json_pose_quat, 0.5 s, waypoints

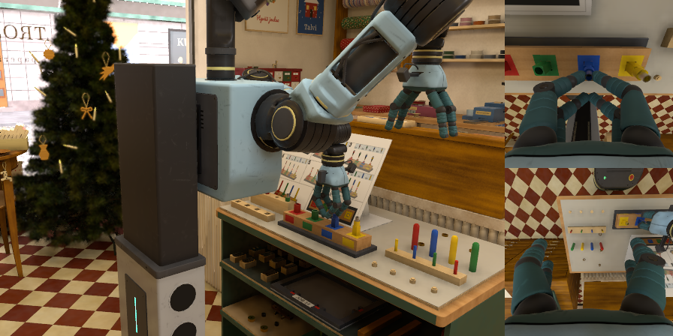R 388 -272 356, 0 0 -100, 0 100 0, 112, tips 19 -66 131, 19 66 131, -19 66 131, -19 -66 131. L 381 -37 97, 2 0 -100, 0 -100 0, 6, tips 18 11 130, 19 -11 129, -19 -7 129, -19 7 129. Base. Camera -483 -801 481, 60 77 -23, 79 -61 1
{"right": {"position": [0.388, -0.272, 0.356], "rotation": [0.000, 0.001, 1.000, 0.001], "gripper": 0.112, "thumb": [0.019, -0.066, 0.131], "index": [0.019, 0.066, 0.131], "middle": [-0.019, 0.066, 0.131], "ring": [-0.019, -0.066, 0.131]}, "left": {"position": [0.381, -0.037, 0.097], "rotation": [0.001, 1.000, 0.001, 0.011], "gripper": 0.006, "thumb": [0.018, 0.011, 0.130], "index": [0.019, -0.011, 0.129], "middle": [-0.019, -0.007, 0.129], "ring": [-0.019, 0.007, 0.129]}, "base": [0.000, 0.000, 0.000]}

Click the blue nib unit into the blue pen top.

{"right": {"position": [0.391, -0.272, 0.355], "rotation": [-0.001, 0.001, 1.000, 0.001]}, "left": {"position": [0.383, -0.035, 0.107], "rotation": [-0.001, 1.000, 0.001, 0.000], "gripper": 0.025, "thumb": [0.018, 0.022, 0.130], "index": [0.019, -0.022, 0.130], "middle": [-0.019, -0.019, 0.130], "ring": [-0.019, 0.019, 0.130]}}
